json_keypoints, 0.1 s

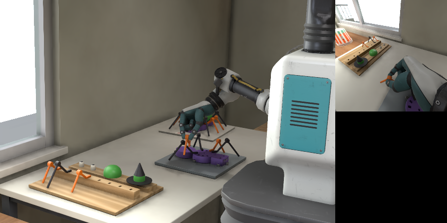R 491 -472 129, -8 59 -80, 99 15 1, 1, tips 15 36 124, 16 58 126, 7 45 62, -10 42 56, -22 41 51. Base. Camera -240 1175 663, 43 -87 -24, -89 -45 3
{"arm": {"points": [500.6, -542.9, 225.2, 480.4, -473.6, 128.8, 500.9, -470.5, 128.9], "thumb": [14.8, 35.7, 124.3], "index": [16.2, 57.5, 125.7], "middle": [6.5, 45.4, 62.2], "ring": [-10.1, 42.4, 56.1], "little": [-21.8, 41.2, 50.8]}, "base": [0.0, 0.0, 0.000]}

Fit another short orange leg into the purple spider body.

{"arm": {"points": [476.0, -581.4, 210.1, 453.7, -512.6, 113.8, 473.4, -509.0, 114.0], "thumb": [16.5, 47.6, 121.0], "index": [17.8, 46.0, 121.5], "middle": [6.5, 45.5, 62.2], "ring": [-10.6, 41.9, 56.7], "little": [-21.4, 41.2, 50.8]}, "base": [0.0, -0.1, 0.000]}
